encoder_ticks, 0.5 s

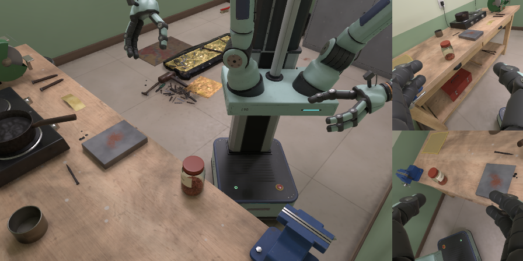R joints 109 -21 14 110 19 103 -15, 266 -590 342, 71 7 -70, -36 -82 -45, 113, tips 0 -69 177, 15 66 178, -15 66 178. L joints -17 19 -15 116 46 72 -67, 515 -20 267, 4 -93 -36, -99 1 -15, 128, tips 0 77 177, 15 -73 179, -15 -73 179. Torso joints 493. Camera 1214 -473 835, -73 5 -68, 4 100 4
3290,1812,2205,3295,2267,3215,1876,113,0,-69,177,15,66,178,-15,66,178,1854,2269,1882,3370,2569,2866,1290,128,0,77,177,15,-73,179,-15,-73,179,493

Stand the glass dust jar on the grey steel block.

3310,1992,2426,3010,2007,3214,2389,110,0,-67,177,15,65,178,-15,65,178,1794,2393,1927,3432,2946,2704,1155,125,0,75,176,15,-73,178,-15,-73,178,493
